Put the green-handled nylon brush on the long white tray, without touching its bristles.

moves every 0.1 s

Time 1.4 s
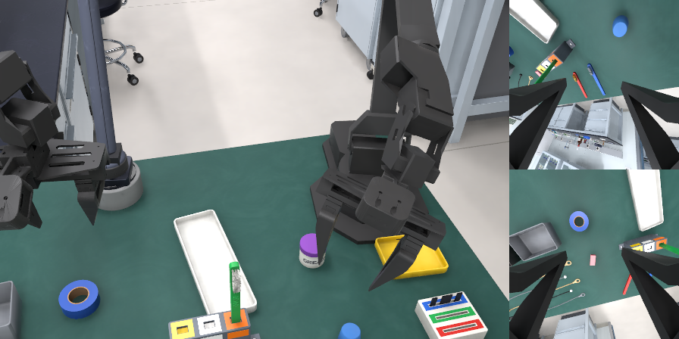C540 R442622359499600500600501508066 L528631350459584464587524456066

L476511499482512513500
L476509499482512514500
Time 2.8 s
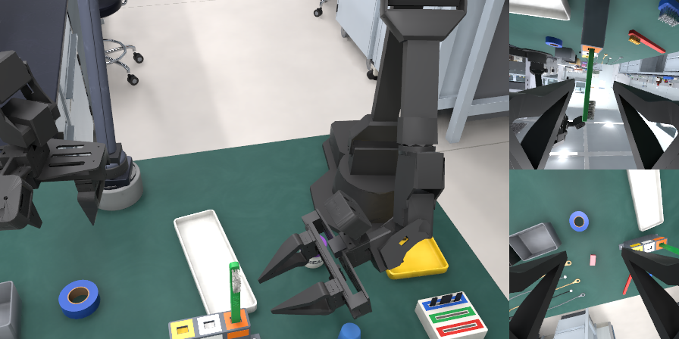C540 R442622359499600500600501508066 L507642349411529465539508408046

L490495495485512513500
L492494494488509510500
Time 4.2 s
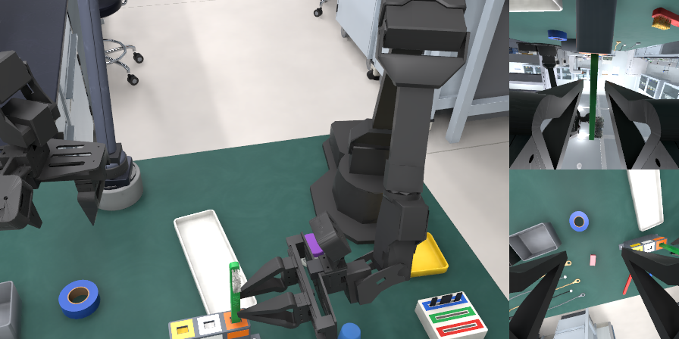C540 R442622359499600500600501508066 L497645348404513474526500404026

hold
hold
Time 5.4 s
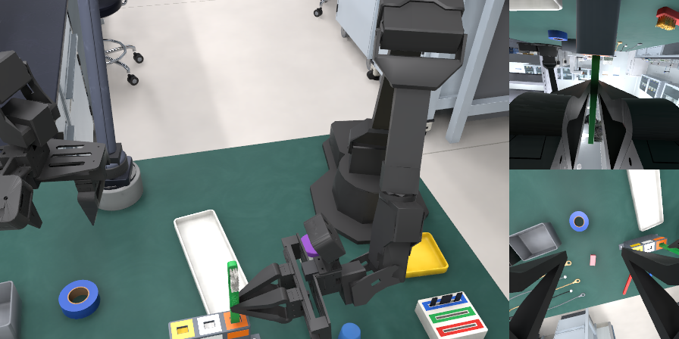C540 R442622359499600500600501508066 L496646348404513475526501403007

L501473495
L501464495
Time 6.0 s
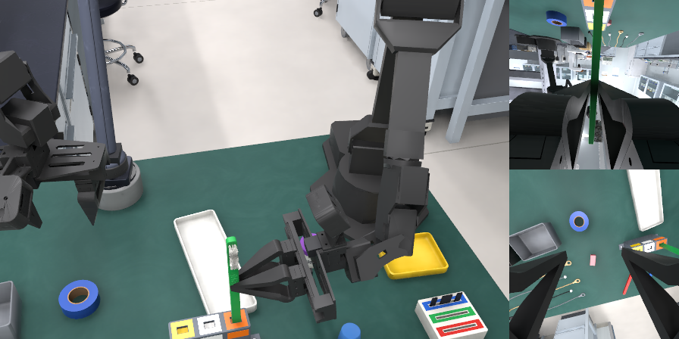C540 R442622359499600500600501508066 L496632347404514474526503404007

L500463498493502496500
L500471499491506492500
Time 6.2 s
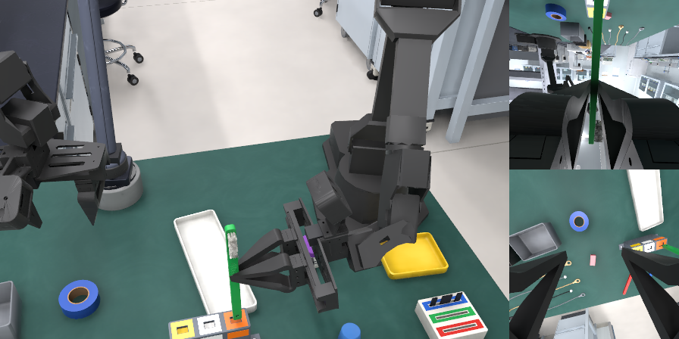C540 R442622359499600500600501508066 L496627347404515475525500403007

L499477502490509488500
L499480504489512485500
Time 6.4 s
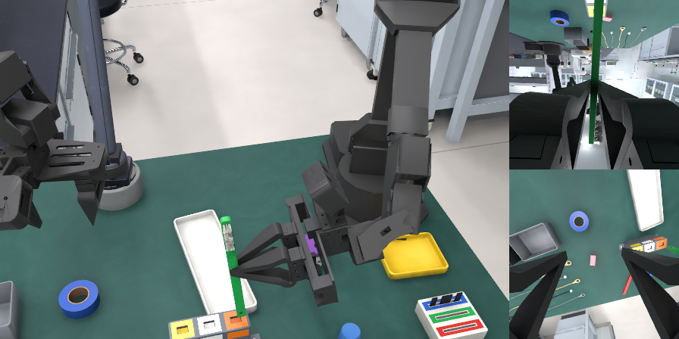C540 R442622359499600500600501508066 L495626348404519479521497402007

L498482507488513483500
L497485510487514482500
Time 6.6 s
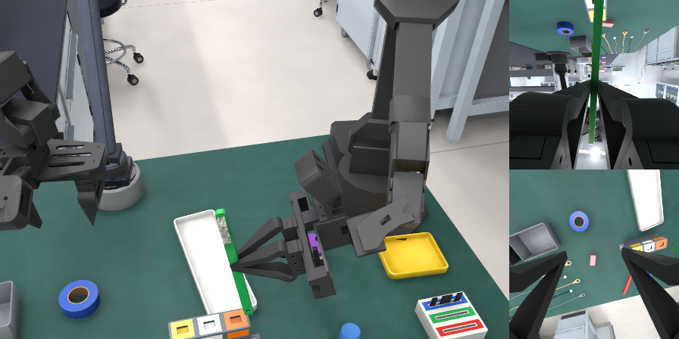C540 R442622359499600500600501508066 L495624349405527484514491401007

L495489514487514482500
L494492516487514482500
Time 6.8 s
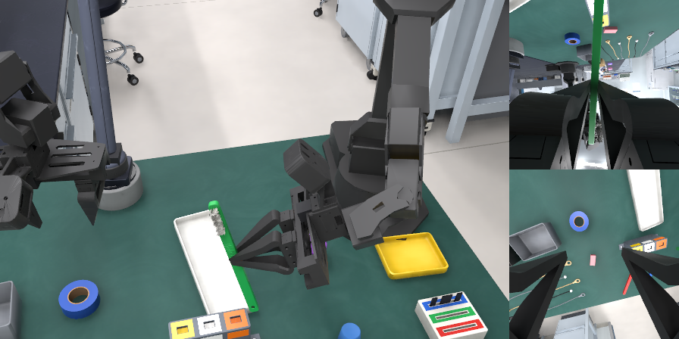C540 R442622359499600500600501508066 L495624352408538492502484401007

L494495518487514482500
L494497519487514482500
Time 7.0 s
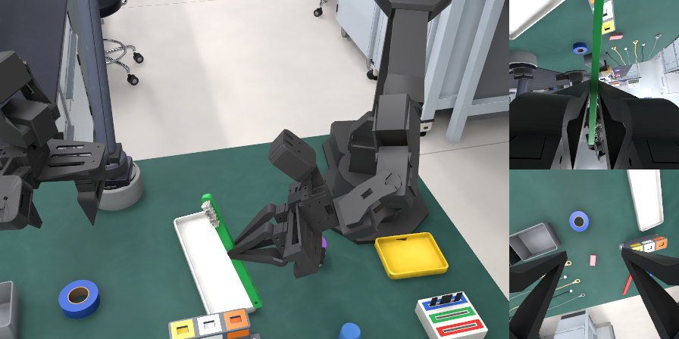C540 R442622359499600500600501508066 L494625355412547497493479402007

L494499520487514482500
L494501521487514482500
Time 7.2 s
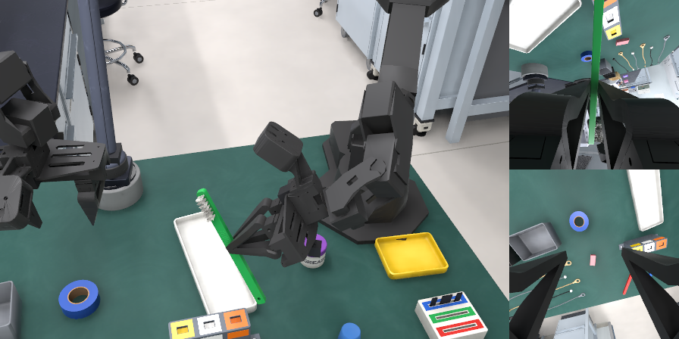C540 R442622359499600500600501508066 L493626358416554500485477404007

L493503522487514482500
L492505522487513482500
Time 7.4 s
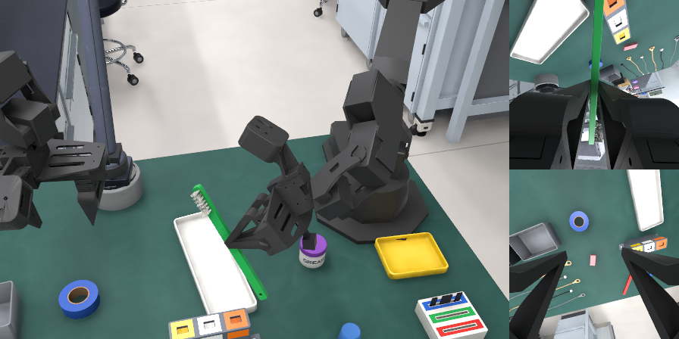C540 R442622359499600500600501508066 L492629363424565504472474408007

L491507523488513482500
L492509523488514483500
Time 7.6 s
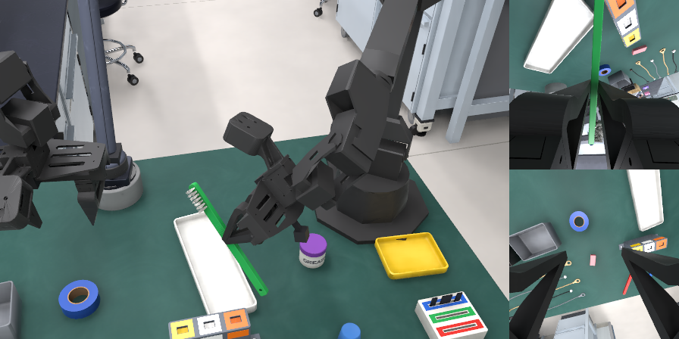C540 R442622359499600500600501508066 L490631367432573506463473411007

L493510522488514483500
L493512521487514483500
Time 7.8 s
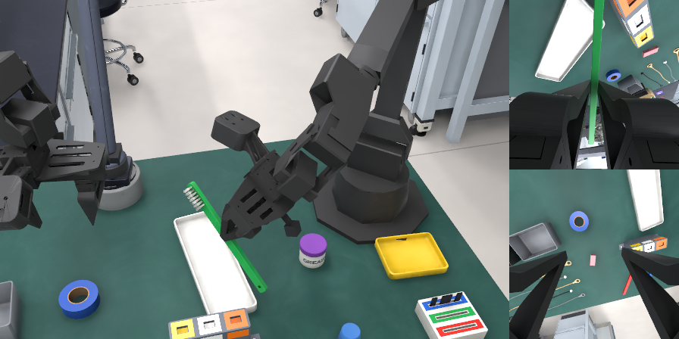C540 R442622359499600500600501508066 L490635371441580508453474416007

L493513521487514483500
L493515520487514484500
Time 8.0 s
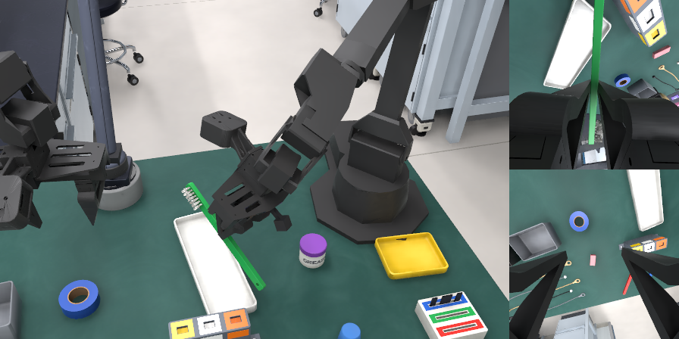C540 R442622359499600500600501508066 L489637374447585508446474420007

L493516520488514484500
L493519519489514483500
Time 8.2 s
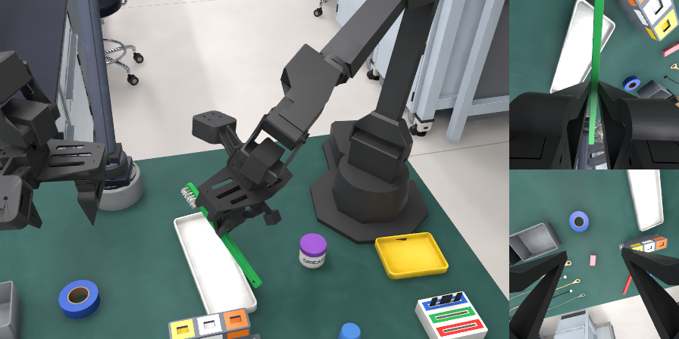C540 R442622359499600500600501508066 L487640378458591506436475427007

L494523519490514482500
L494526518490514482500
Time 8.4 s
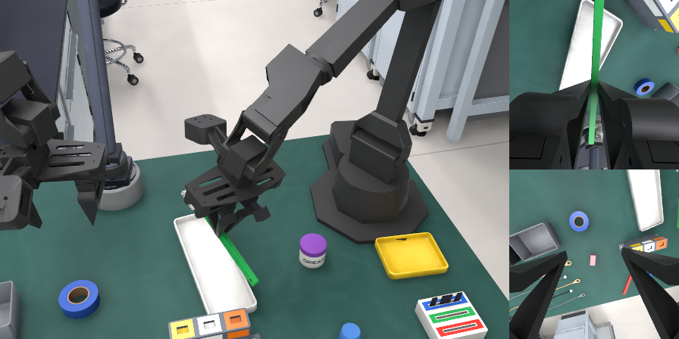C540 R442622359499600500600501508066 L487645382469595504428479433007

L495526515489514482500
L496526513489515483500
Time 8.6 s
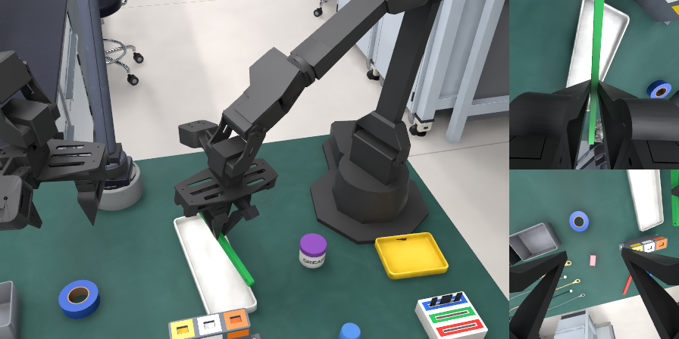C540 R442622359499600500600501508066 L486650385479598501422484440007

L496527511490515482500
L496527508490515483500
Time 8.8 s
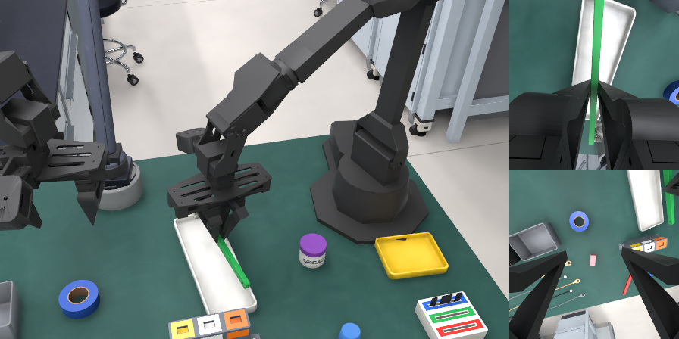C540 R442622359499600500600501508066 L486653387487599499417488446007

L497524505491513484500
L497519501491512486500
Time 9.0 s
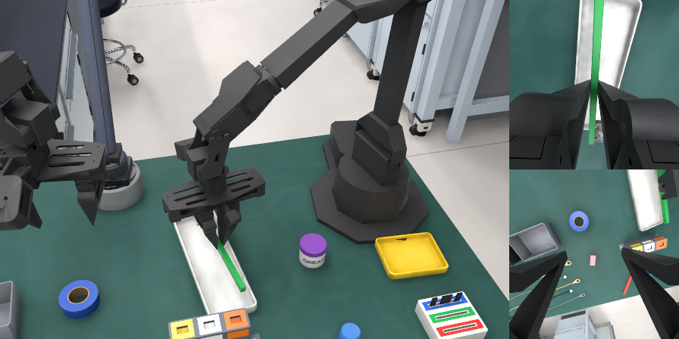C540 R442622359499600500600501508066 L486659388499600494411496454007

L497512499493509490500
L497506497495506494500
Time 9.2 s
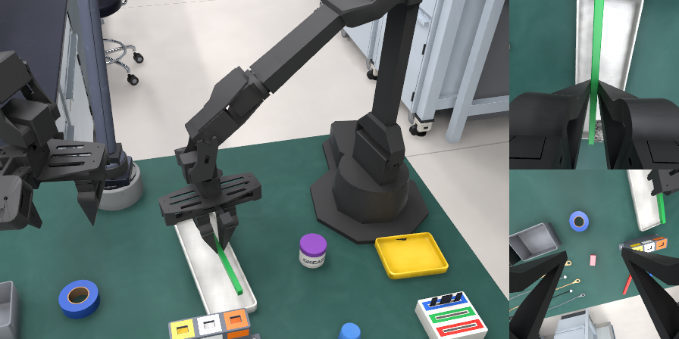C540 R442622359499600500600501508066 L486662389505599491409500459007

hold
hold
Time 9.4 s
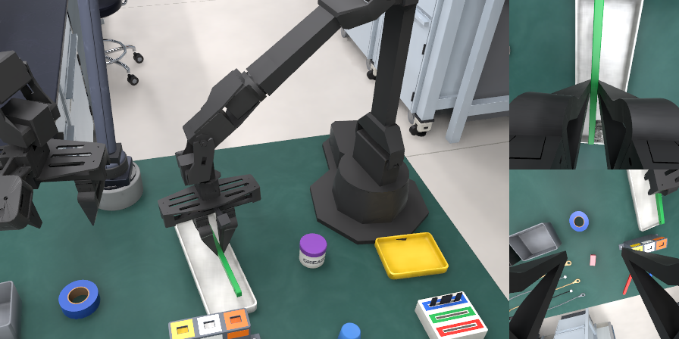C540 R442622359499600500600501508066 L487663388506599489408502460007

hold
L495496498
L494497499
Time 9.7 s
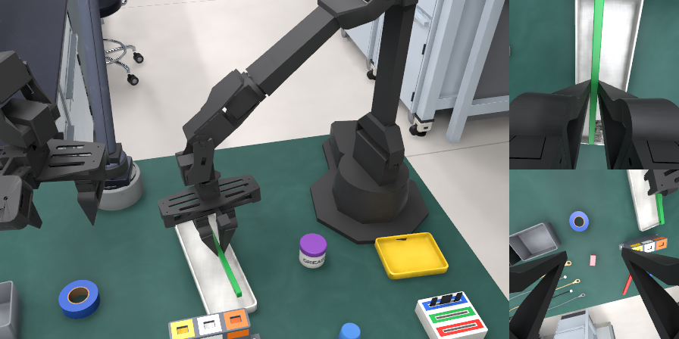C540 R442622359499600500600501508066 L487663388507599489408502460007

L492503500500500502500
L490509502500499503500
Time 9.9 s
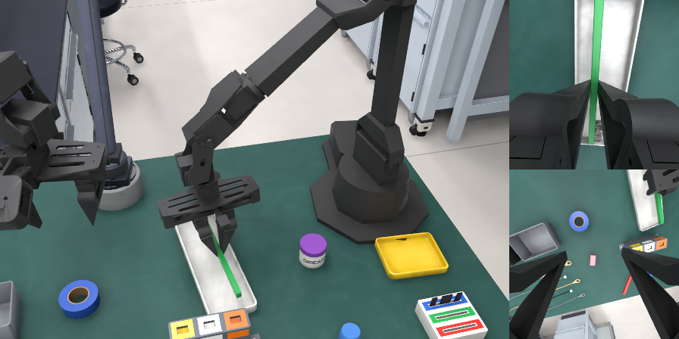C540 R442622359499600500600501508066 L486664388507599490408502460007

L488514503
L490516504501499503500
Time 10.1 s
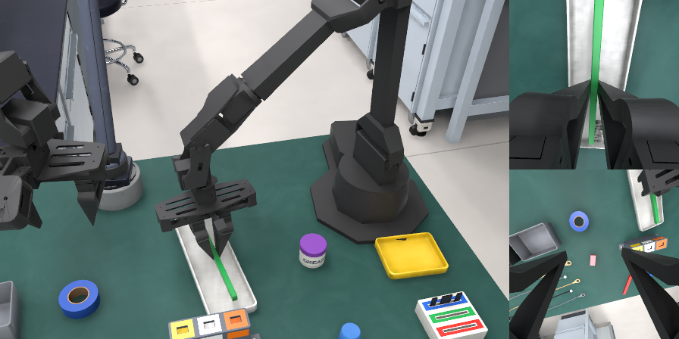C540 R442622359499600500600501508066 L484666389505599489409500459007

L493515504
L496512503
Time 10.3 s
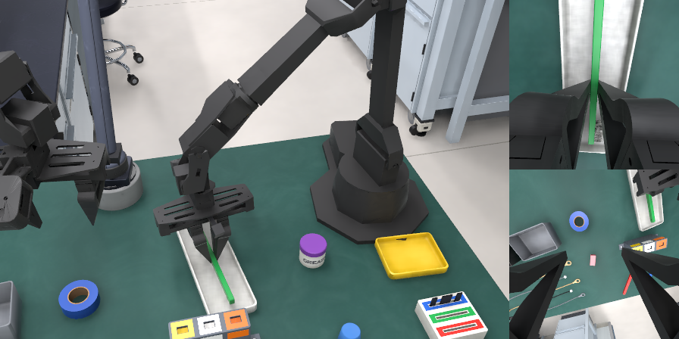C540 R442622359499600500600501508066 L484669389504599490409500459007

L497508502
L497505502
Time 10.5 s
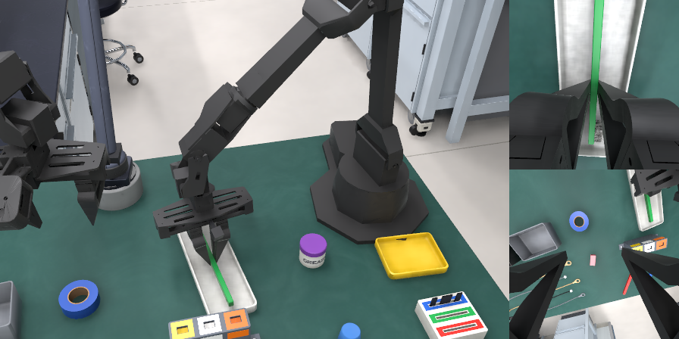C540 R442622359499600500600501508066 L483670390504599491409500459007

hold
hold
hold
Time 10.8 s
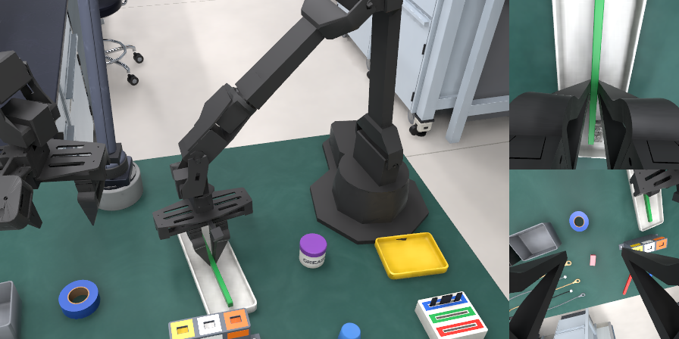C540 R442622359499600500600501508066 L483670390504599491409500459007

L499500501500500501517
hold
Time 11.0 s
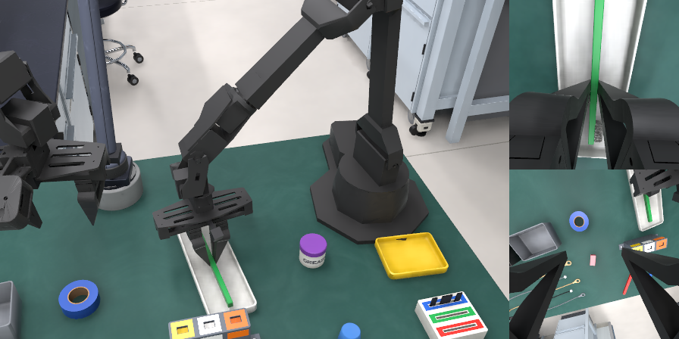C540 R442622359499600500600501508066 L483670390504599490409500459012

hold
L499500501
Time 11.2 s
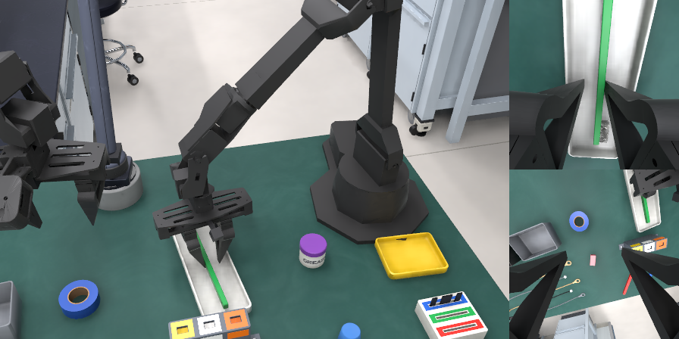C540 R442622359499600500600501508066 L483670390504599490409500459024

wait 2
L499494501
L499483501
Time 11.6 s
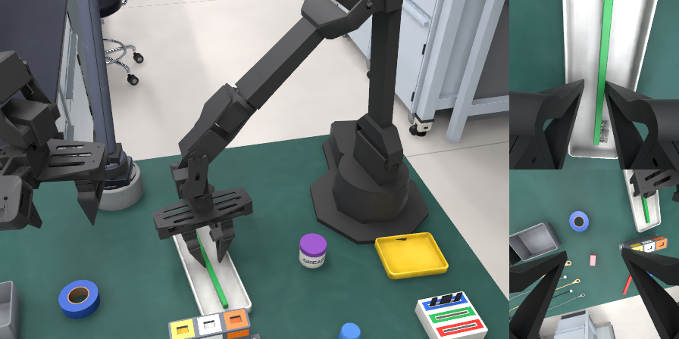C540 R442622359499600500600501508066 L483670390504599491409500459024

L498466502500500501510
L495448501
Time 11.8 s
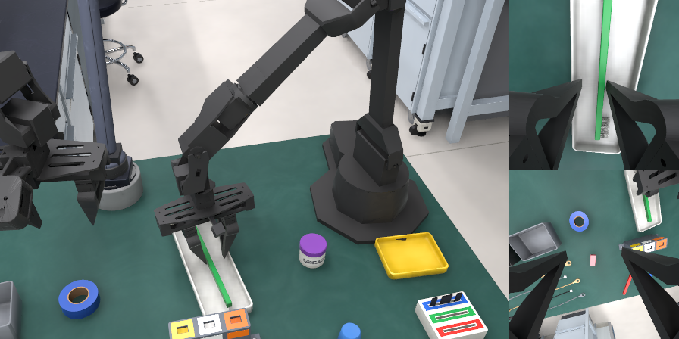C540 R442622359499600500600501508066 L484667390506599492409502459033

L493437500499500503517
L493437499
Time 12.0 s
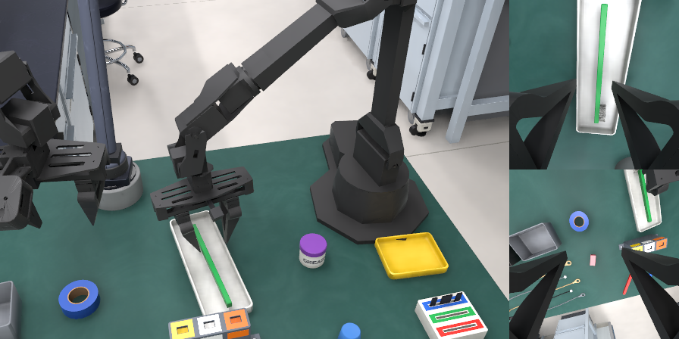C540 R442622359499600500600501508066 L484658390506599492409502459046

L495444499499500503513
L495454500
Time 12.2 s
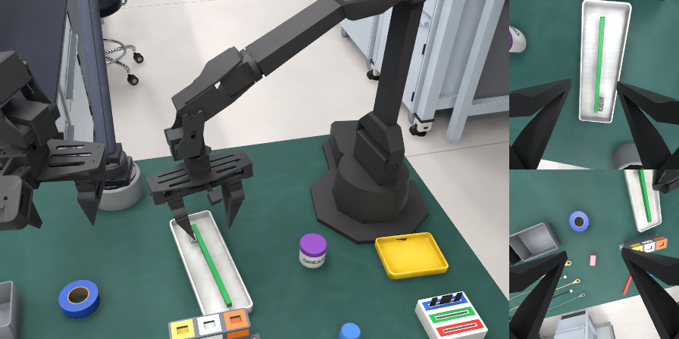C540 R442622359499600500600501508066 L484651390506599492409502459056

L496465500
hold
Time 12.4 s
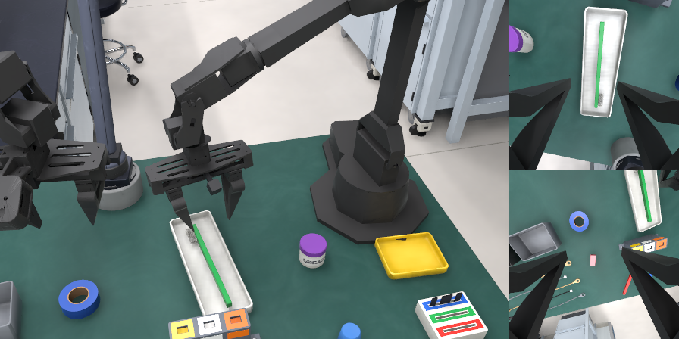C540 R442622359499600500600501508066 L484647390506599492409502458056

hold
hold
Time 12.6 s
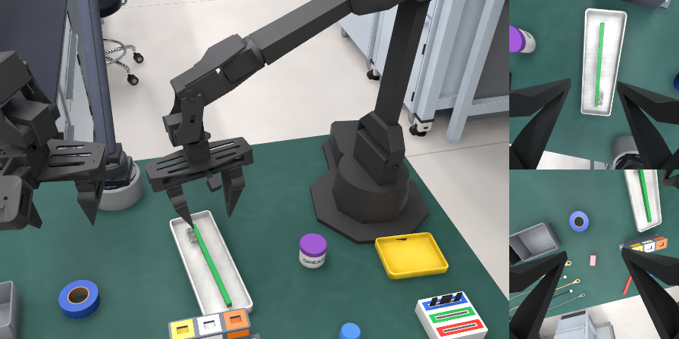C540 R442622359499600500600501508066 L484646390506599492409502458056

hold
hold
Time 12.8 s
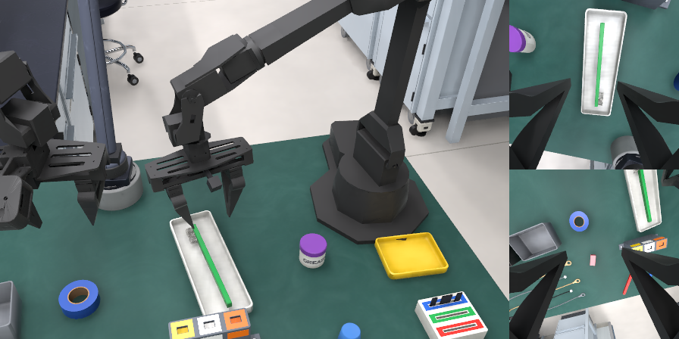C540 R442622359499600500600501508066 L484646390506599492409502458056

hold
hold
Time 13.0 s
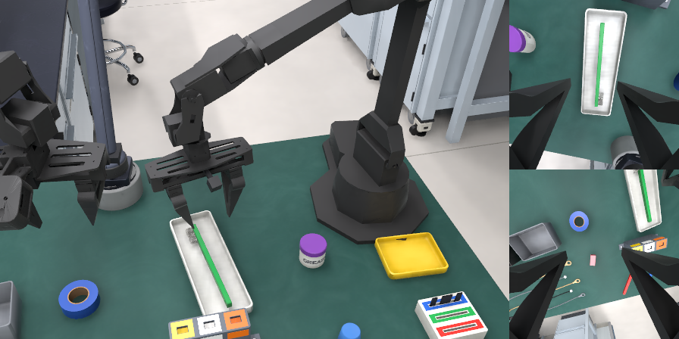C540 R442622359499600500600501508066 L484646390506599492409502458056

hold
hold
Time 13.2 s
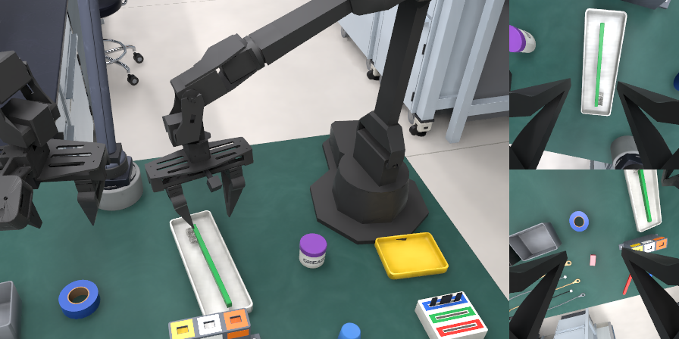C540 R442622359499600500600501508066 L484646390506599492409502458056

done
